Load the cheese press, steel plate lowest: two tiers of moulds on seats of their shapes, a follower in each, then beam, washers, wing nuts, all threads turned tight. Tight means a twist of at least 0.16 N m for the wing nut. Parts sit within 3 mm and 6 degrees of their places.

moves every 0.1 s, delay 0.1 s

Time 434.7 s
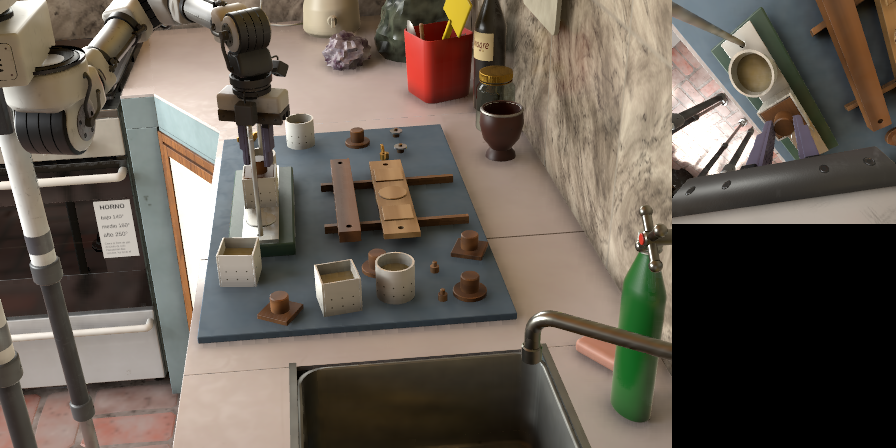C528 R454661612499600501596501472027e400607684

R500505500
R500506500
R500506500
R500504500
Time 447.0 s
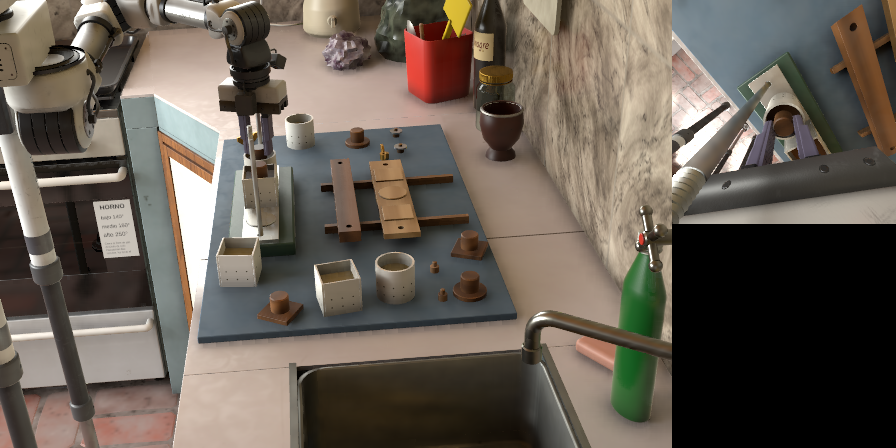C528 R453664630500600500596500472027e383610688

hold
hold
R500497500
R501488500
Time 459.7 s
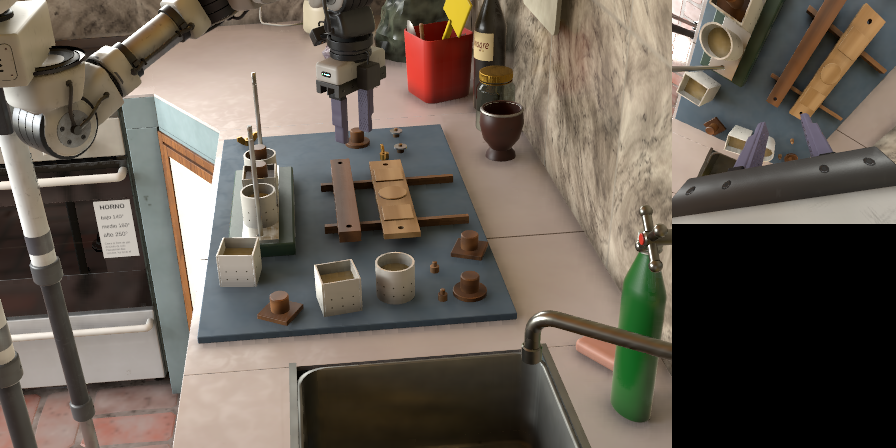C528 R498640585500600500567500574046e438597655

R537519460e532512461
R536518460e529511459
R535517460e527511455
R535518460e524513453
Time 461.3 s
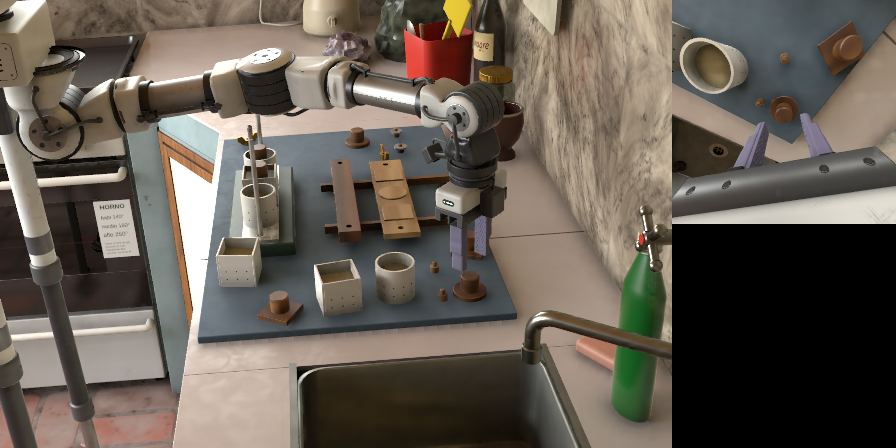C528 R536670540502600499567499574046e464619596

hold
R500506500
R499512500
R500516500
R500516500e501504501
R500514500
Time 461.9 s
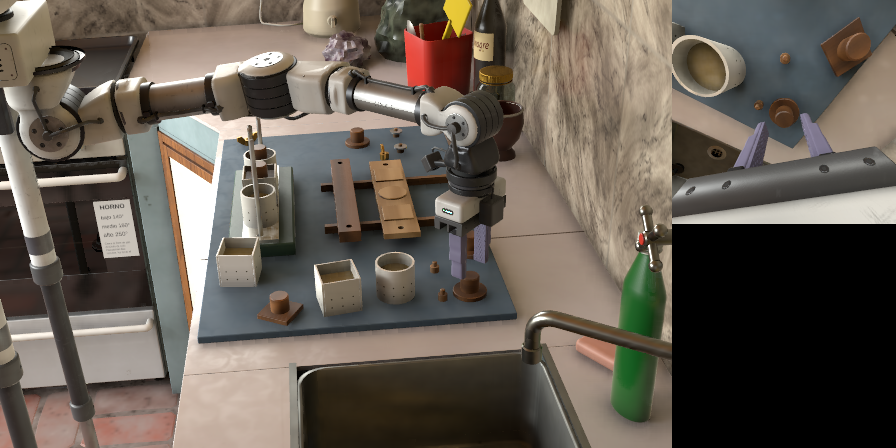C528 R536674540502600499567499574046e464621597

R500509500
R500505500
hold
hold
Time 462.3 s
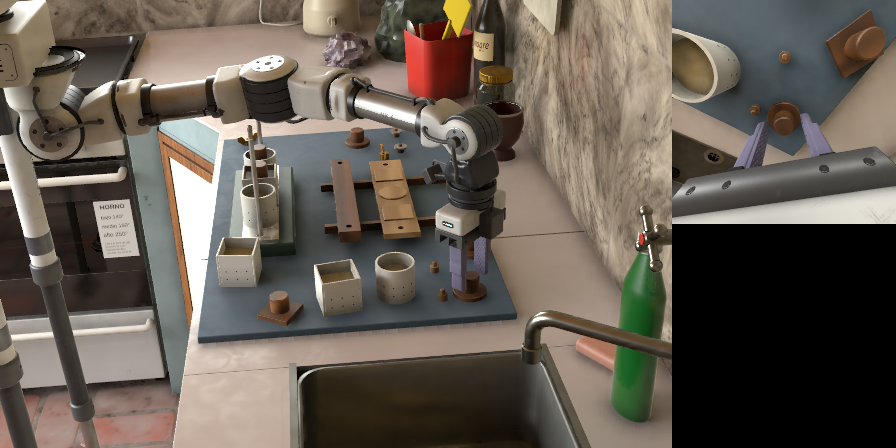C528 R536679540502600499567499574046e464622597

R500499500500500500473
hold
R500500500
hold
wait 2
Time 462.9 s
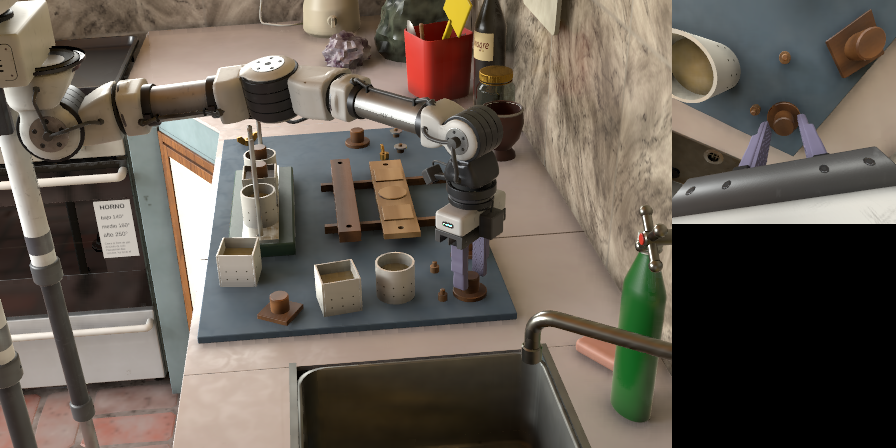C528 R536679540502600499567499574031e464622598

hold
hold
R499490501500500500492
R496479503
R486470511499500500500
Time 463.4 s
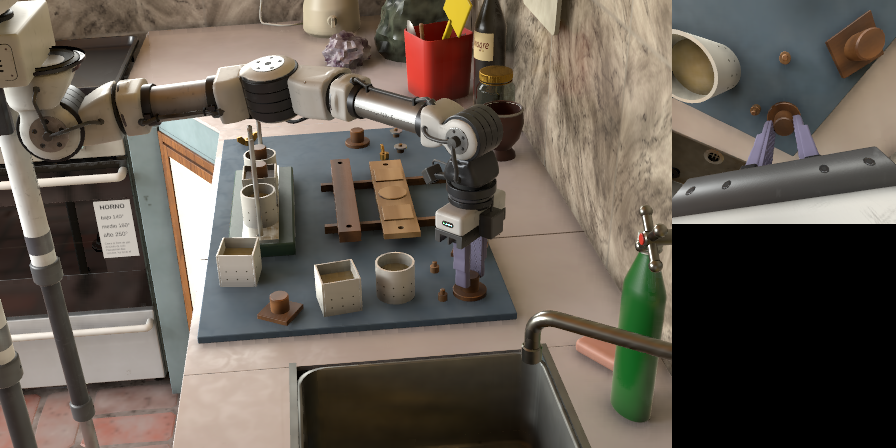C528 R536677540502600500567499574027e464622598

R475468520498500501500
R467471528498500502500e490479552
R461477532498500503500e485480555
R458483533498500503500e481485556
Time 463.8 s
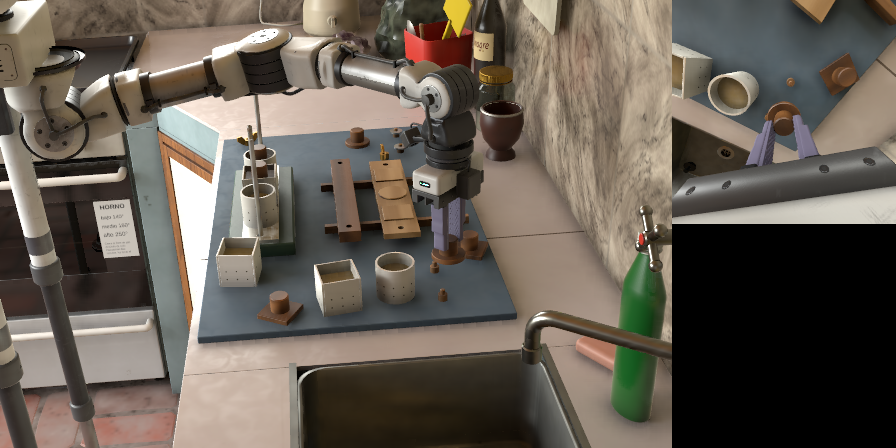C528 R525664550501600497567502574026e461612620

R457486534497500503500e479490554
R457487534497500503500e476492551
R456488535498500503500e474493547
R456488534498500503500e471494545
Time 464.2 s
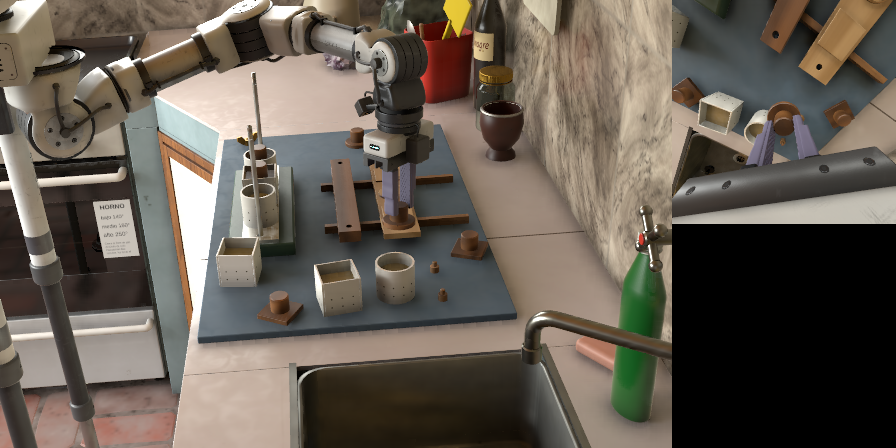C528 R509659563498600494567506574026e454609637

R455488532498500504500e469495542
R454488530498500504500e467495539
R454488528498500503500e466496536
R458489523498500502500e468498531
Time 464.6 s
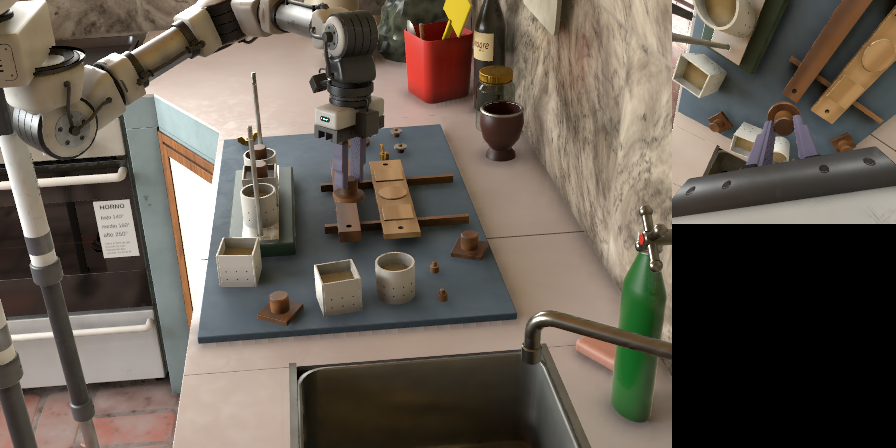C528 R490654577494599491566511574026e441606656

R463491518498500502500e473500524
R473494512498500502500e480499516
R482496507499500502500e487499510
R486497504
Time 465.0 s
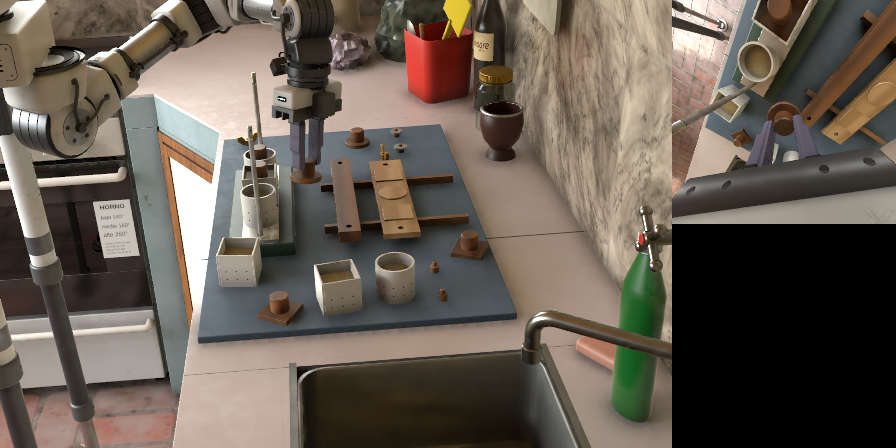C528 R474650586491599488566515574026e428605668

R485497505499500501500
R474497509
R464499513498500502500
R464507512498500502500e472507519
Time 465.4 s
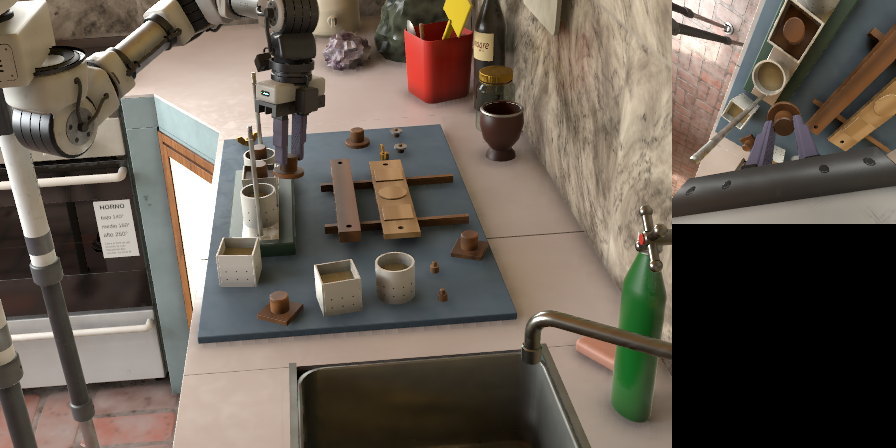C528 R465649589490599487566516574026e421607674

R471515509
R483518505
R493515502
R499508501
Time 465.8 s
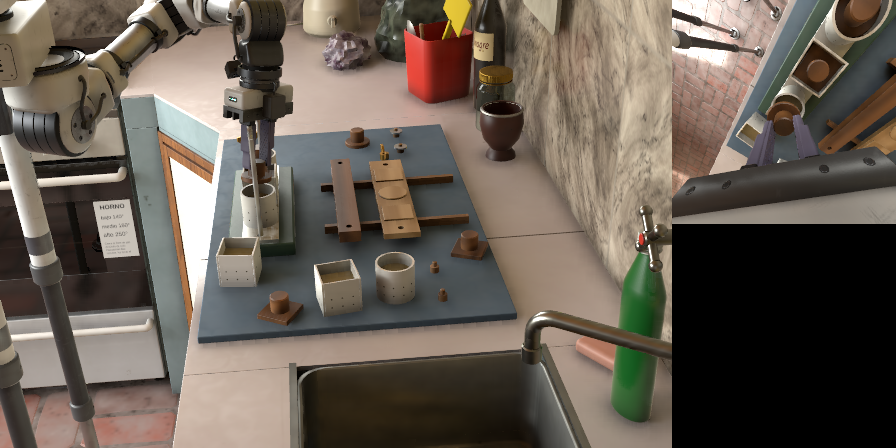C528 R455654593488598486565518573026e415610678

hold
R500500500
hold
hold
hold
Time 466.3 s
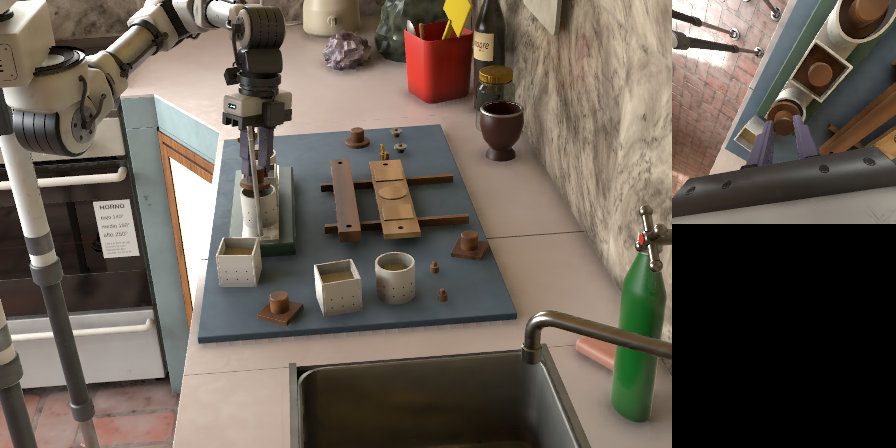C528 R455656593488598486565519573026e415611679

R500501500
R501504499499500501500
R501505500
R502504502
R502504503501500499500
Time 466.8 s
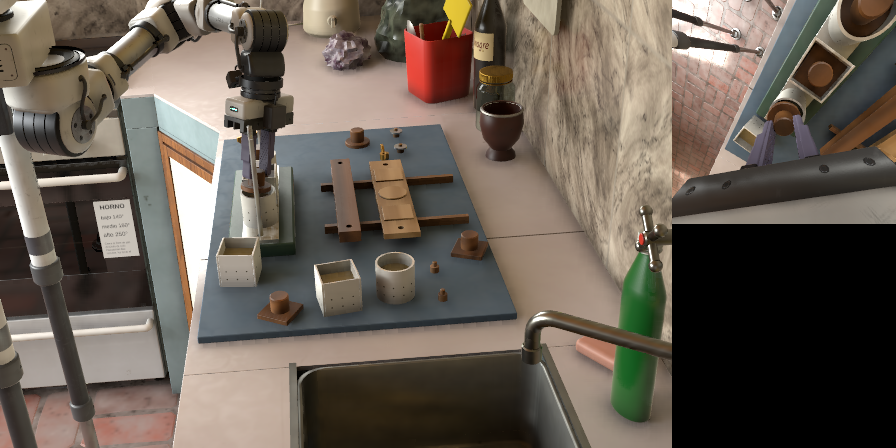C528 R455658593487598485565520573026e415612679

R501504501504501497500
R499504499507501494500
R499503498508500493500
R499503498507499494500
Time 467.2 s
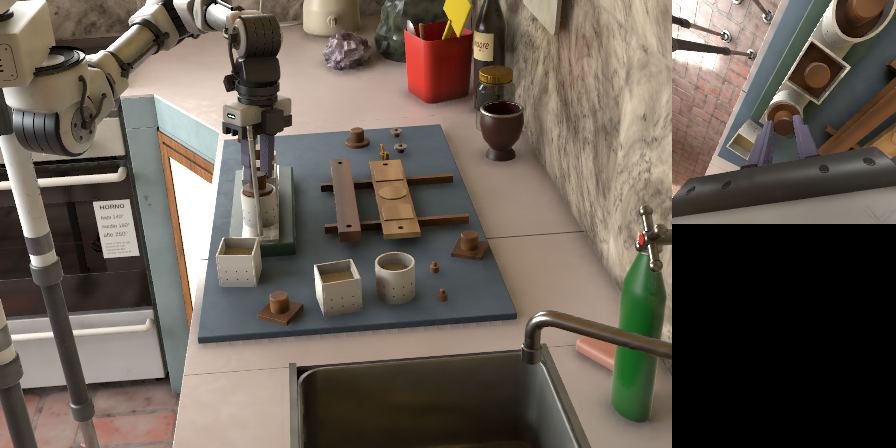C528 R455660594493599492567511574026e415610678

R499503498506500495500e502485494
R499504499504500496500
R499505500502500498500
R500506500
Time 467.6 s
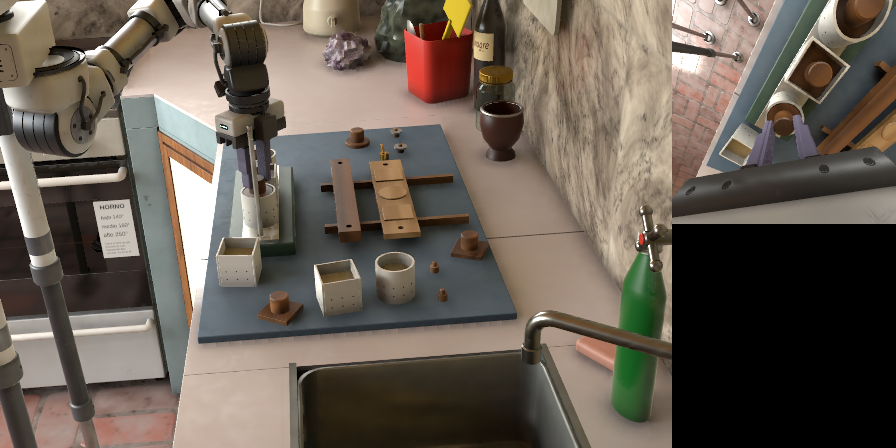C528 R455661593500600499567500574026e416605676

R500506500
R500506500
R500504500
R500500500
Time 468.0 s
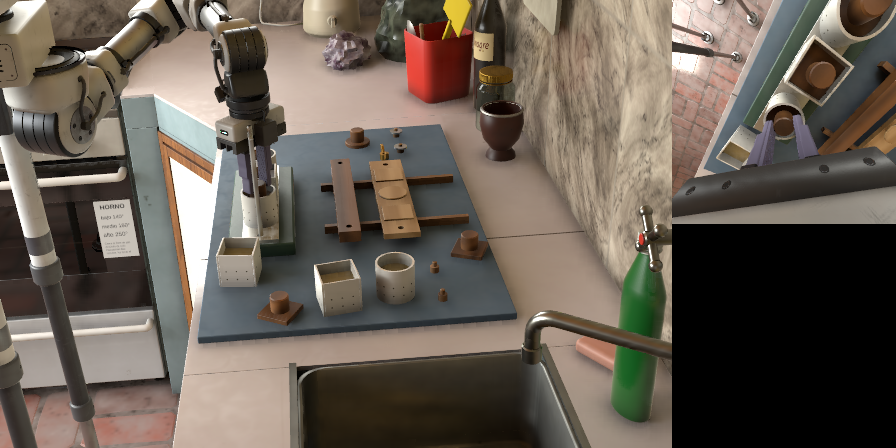C528 R455663593500600500567500574026e416605676

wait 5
R500500500500500500511
hold
hold
hold
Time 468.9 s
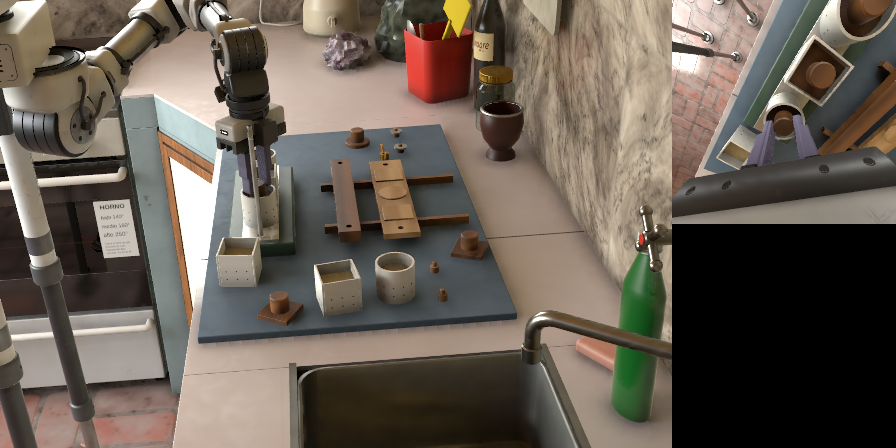C528 R455663593500600499567500574026e416606676

hold
hold
R500499500
R500492500
R502483502500501500540
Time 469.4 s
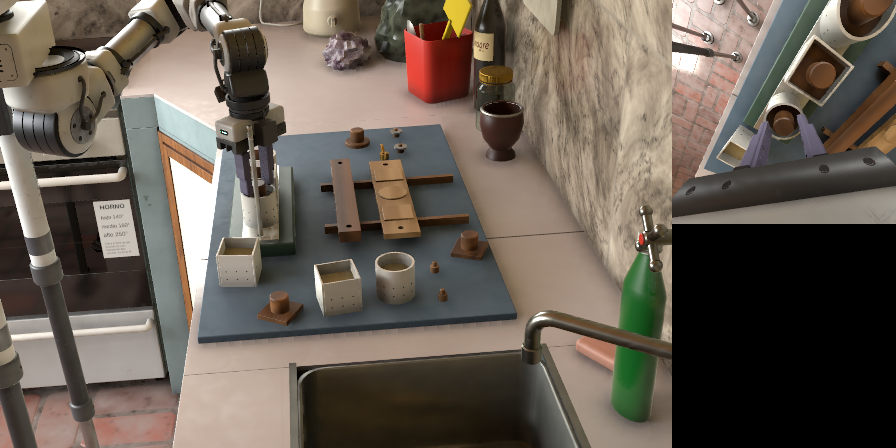C528 R455663593500600499567500574037e416606676

R510478512500505500540
R519478523500509500527
R527486532500512500500
R532495538500515500500e493513507
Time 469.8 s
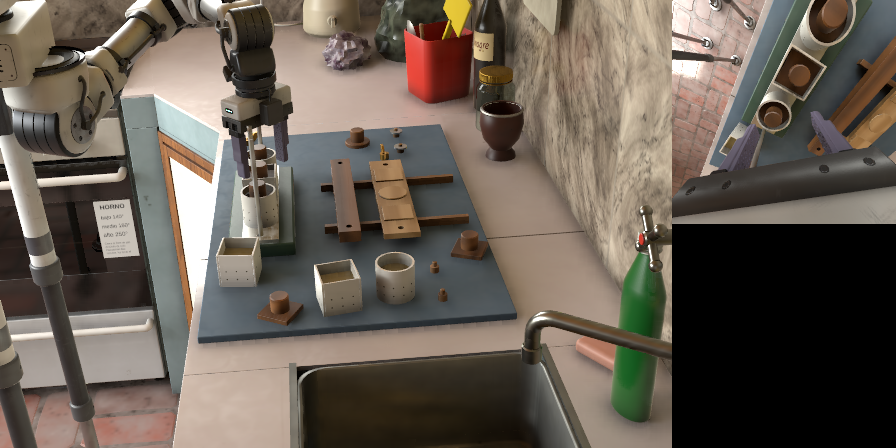C528 R461654599500600499574501568079e414607678

R534503540501516500500e496514506
R534506540501516500500e499515505
R536508537501516500500e504514502
R539509533501516499500e510513498
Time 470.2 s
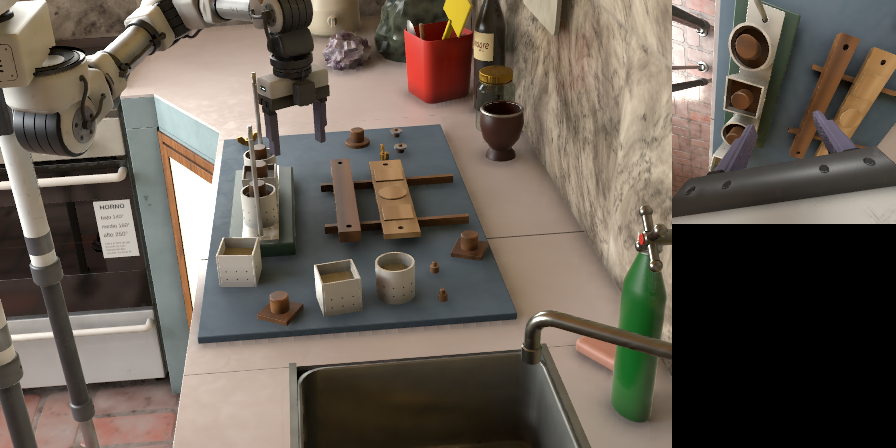C528 R474654614499600499586501551079e413612680

R539509522501516499500e517511494
R537508511501515499500e521507491
R531506502501512499500e522504489
R524504497500508499500e518502490
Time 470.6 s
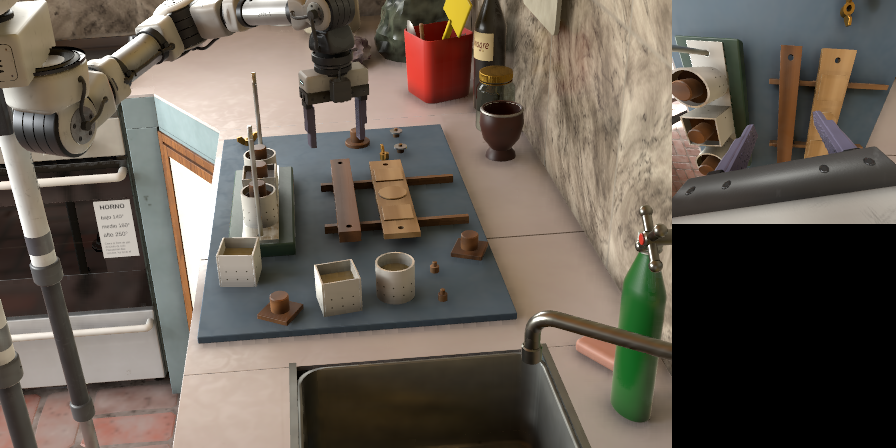C528 R492658624500600500596500528079e421617677

R516503495500505500500
R510502496500504500500
R511502495501504499500
R516504492501505499500
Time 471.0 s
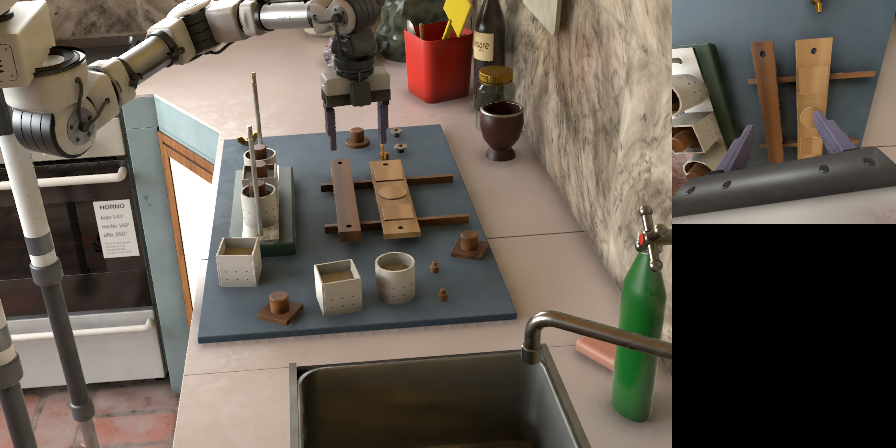C528 R498659622499600500598501520079e426617673

R524509488500507500500
R529515485500509500500
R525522487500509499500e519508486
R518526491500506499500
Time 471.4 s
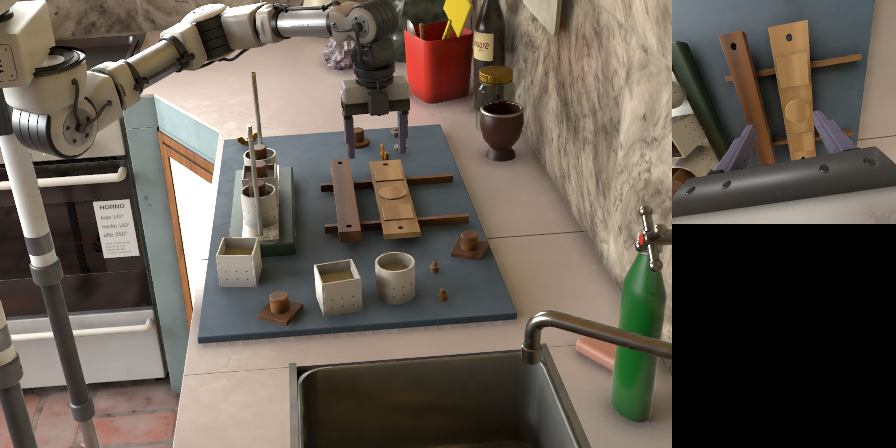C528 R507662617500600500599500511079e433620668

R509522496
R503516498500501500500
R500508500
hold
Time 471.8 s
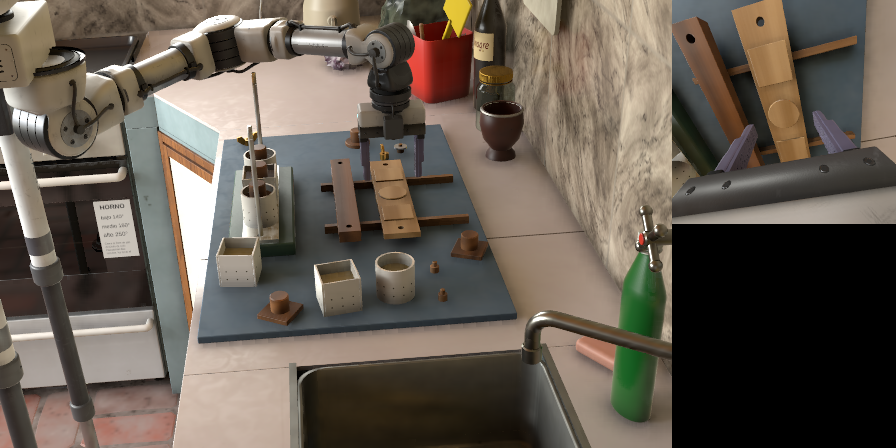C528 R512672615500600501600500505079e437624665

R500500501
hold
R500500500
hold
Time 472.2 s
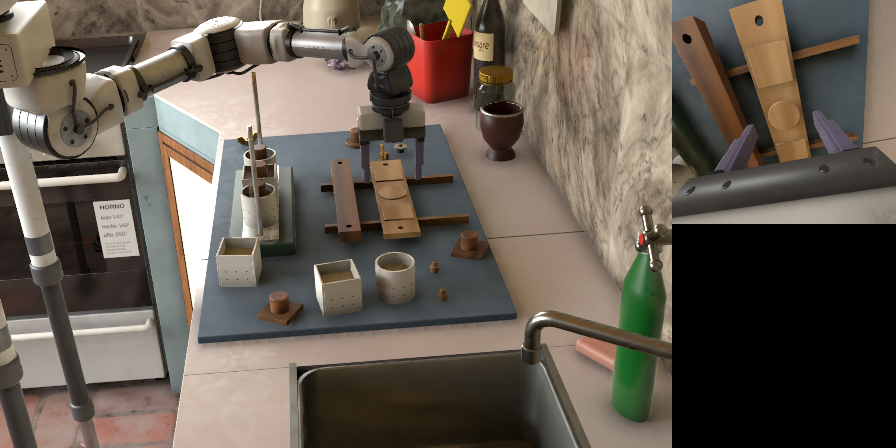C528 R512672615500600500600500505079e437624666

hold
R500507500
R500514500
R499519500
R499519500
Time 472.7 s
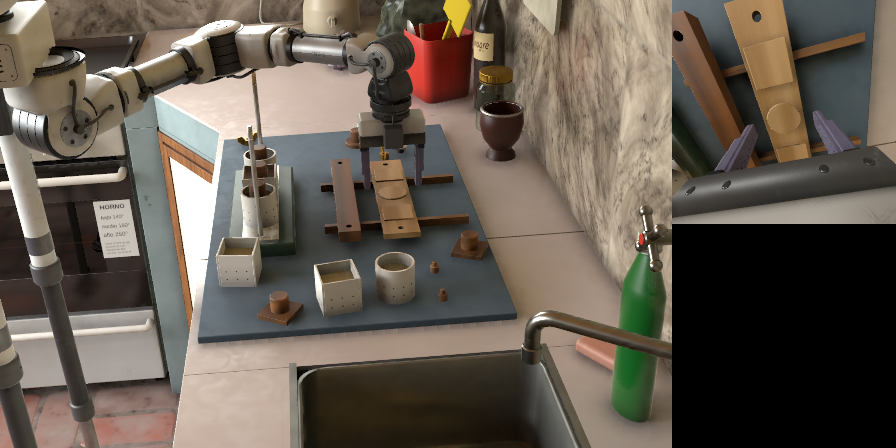C528 R512676615500600500600500505079e437626666

R500516500e499504501
R500511500e499503501
R500505500e499503501
Re500501500
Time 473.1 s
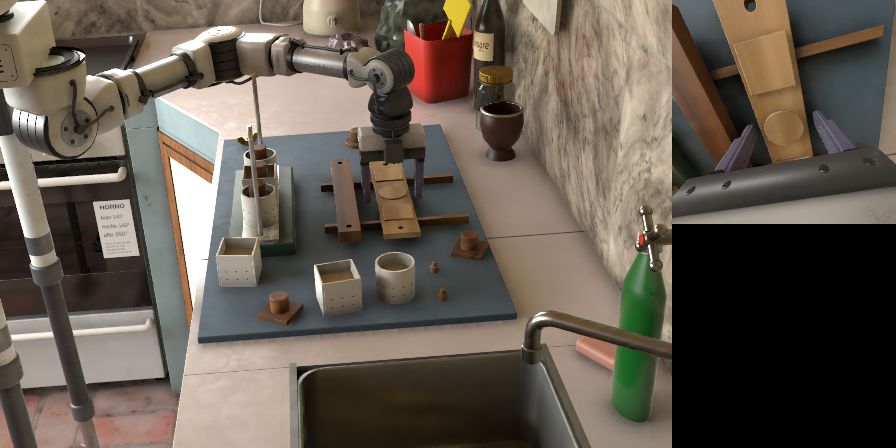C528 R512682615500600501600500505079e437629666

hold
R500500500500500500473
hold
hold
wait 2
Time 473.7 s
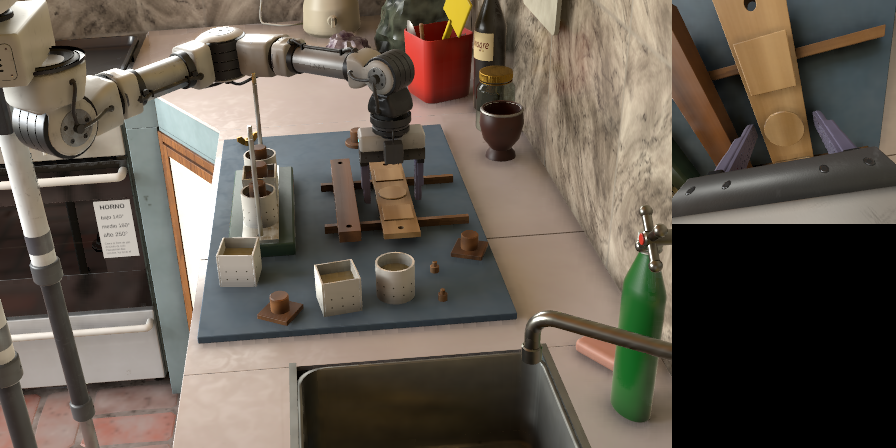C528 R512682615500600501600500505079e437629666

hold
hold
hold
hold
R500500500500500500490
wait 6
R499490500
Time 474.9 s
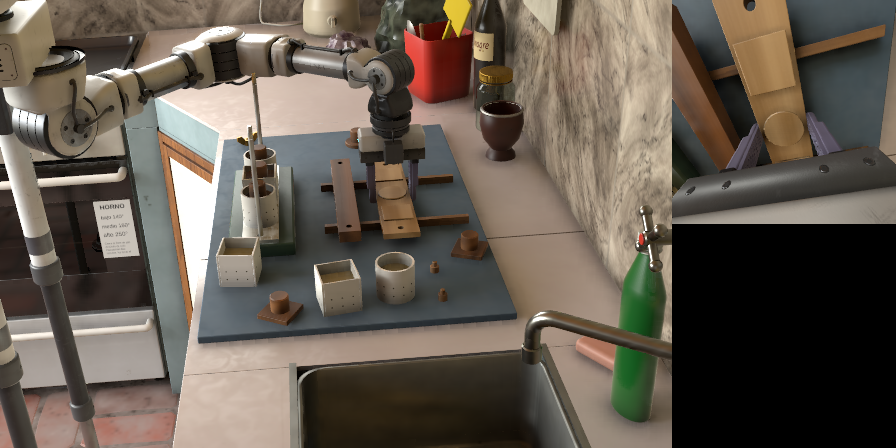C528 R512682615500600501600500505059e437629666

R497479500
R489465499
R480456498e487477508
R471454498e483474510
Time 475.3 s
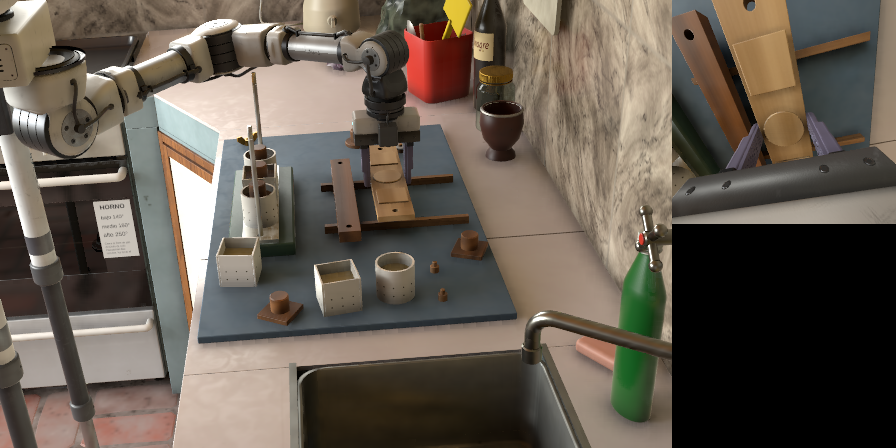C528 R509672614500600500600500505059e436625667

R465456498e481478511
R462459497e476470511
R460461497e472462509
R458462496e472468508
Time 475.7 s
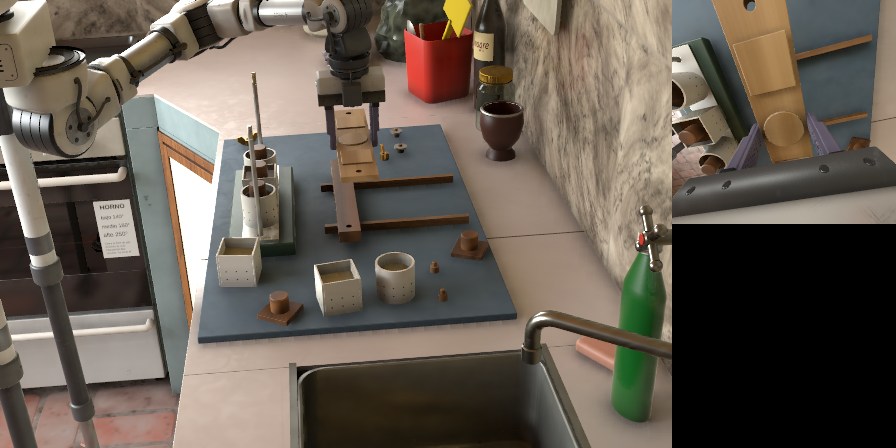C528 R493653614501600501600499505059e427614672

R458462496e473478508
R459462497e475482507
R458462497e475483506
R457464497e475484505
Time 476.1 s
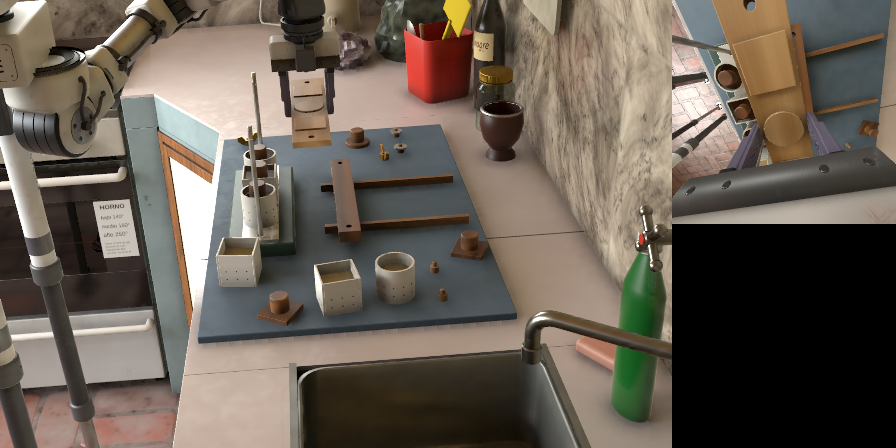C528 R476637612500600500600500505059e415603676

R457468497e474486505
R460478497e476491505
R466490497e480497506
R480503498e488502505
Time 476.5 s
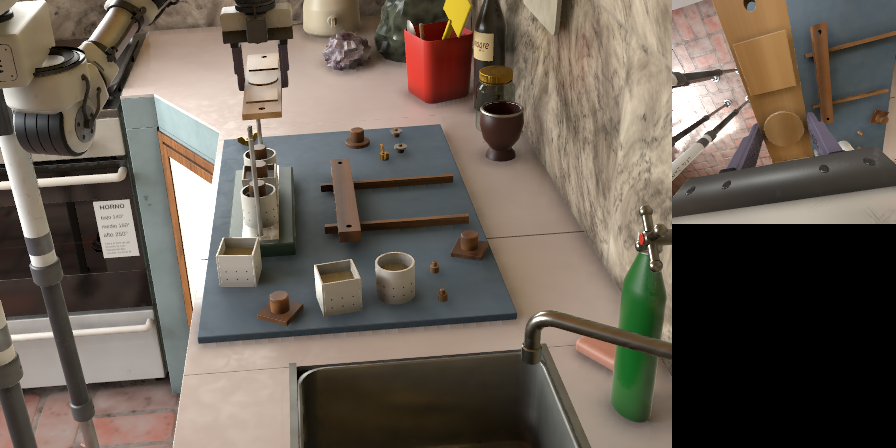C528 R458626611500600500600500505059e404597678

R492510499e495505504
R499508500e499504502
hold
hold
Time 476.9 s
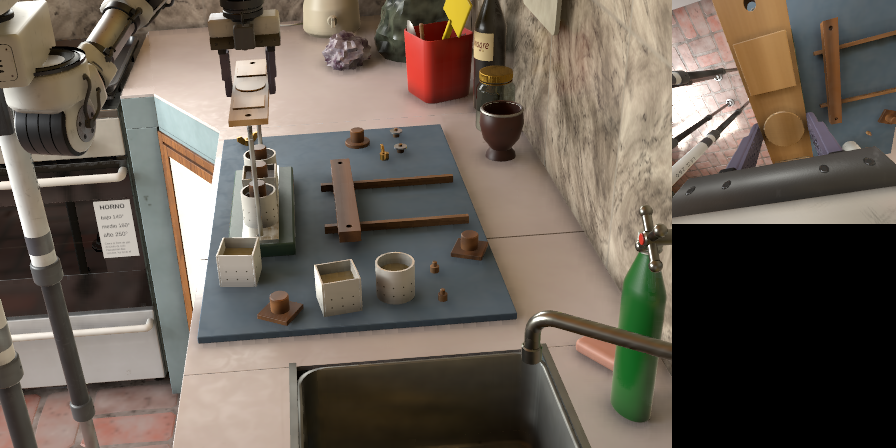C528 R454629611499600500600501505059e401598680

hold
R500500500
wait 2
R500503500
R500506500
R499508500
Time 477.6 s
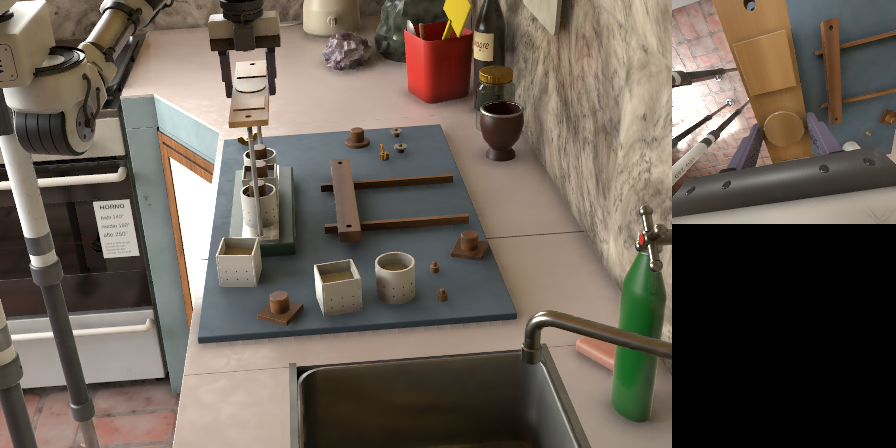C528 R454630611499600500600501505059e401599680

R500507500
R501505501
R502502500
R501500499
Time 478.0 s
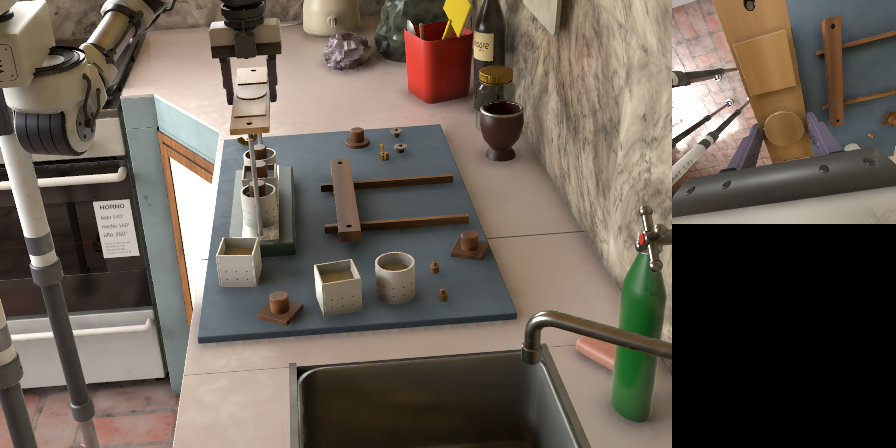C528 R455632612499600500600501505059e401600681

R501499497
hold
hold
hold
R500501499500500499500
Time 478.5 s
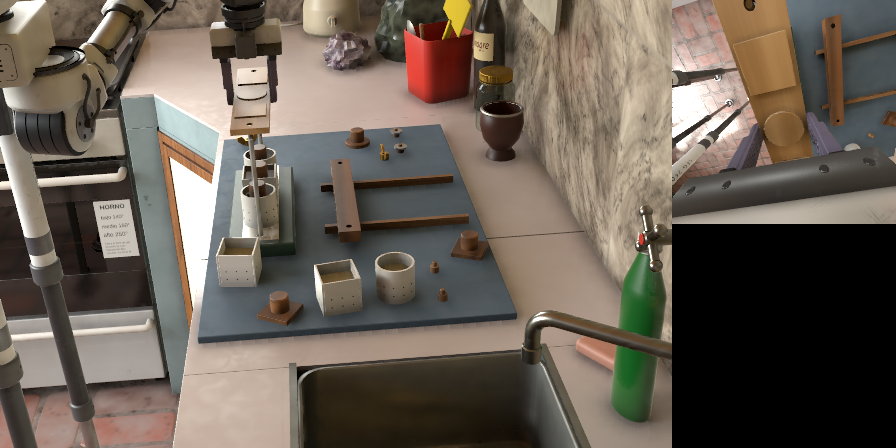C528 R455632611499600500600501505059e402600681

R500502500500500498500
R499504501500500497500
R498504501500500497500
R499505501
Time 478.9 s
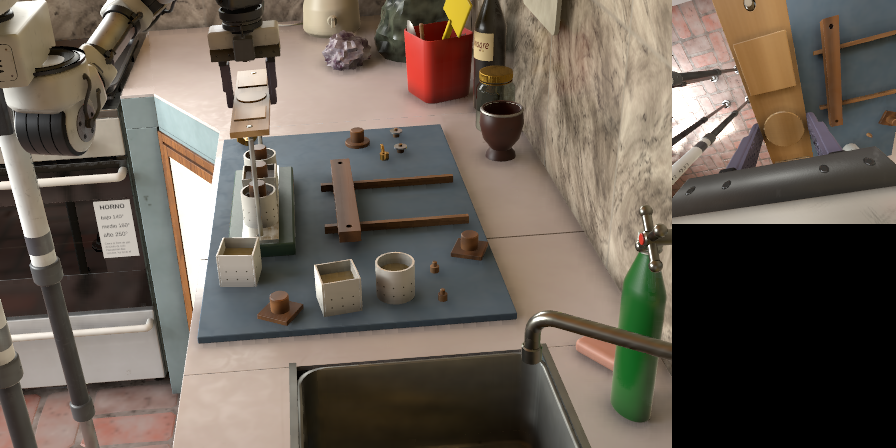C528 R454634611503600500600497505059e400602682

R500505500
R500505500
R500505500e499500500
R500505500e498499500
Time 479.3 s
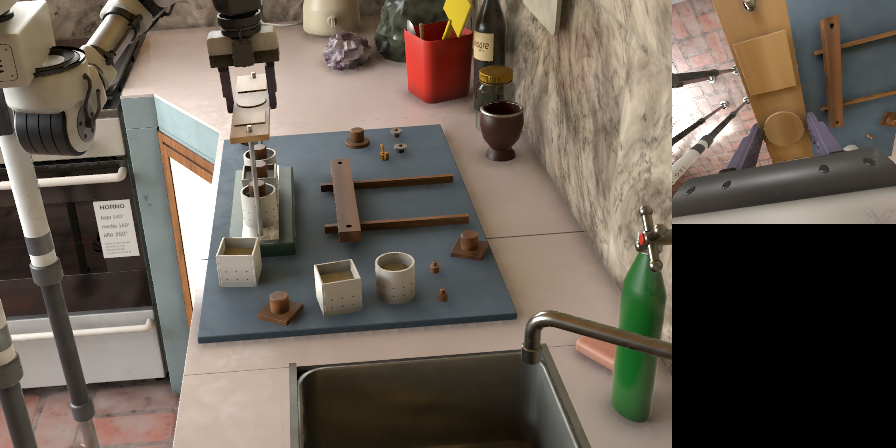C528 R454636611503600500600497505059e400603682

R500504500
hold
hold
hold
R499508500500500502500
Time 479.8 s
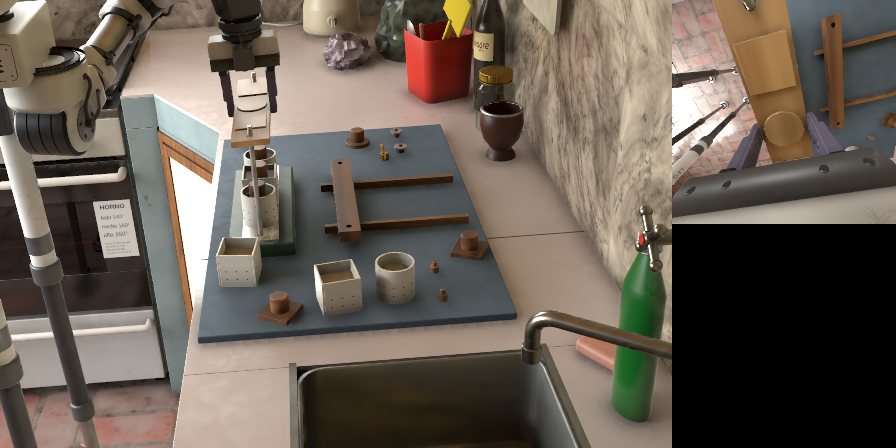C528 R454637612503600500600497505059e399603682

R500517500500500504500
R500527500
R500533500e501514504
R499533500500500500500e499513504
